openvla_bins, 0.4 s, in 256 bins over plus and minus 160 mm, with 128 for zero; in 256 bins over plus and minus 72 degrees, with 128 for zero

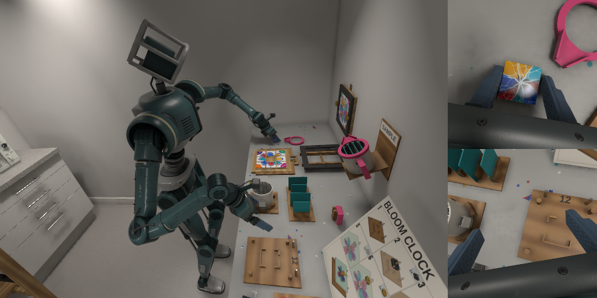R 125 220 741, 69 53 50, 24 48 -85, 110. L 336 -70 1418, 63 55 55, 33 45 -83, 52. Base. Camera 751, -16 -84 -52

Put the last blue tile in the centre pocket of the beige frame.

128 128 128 128 128 128 255 127 123 125 128 128 128 107 128 128 128
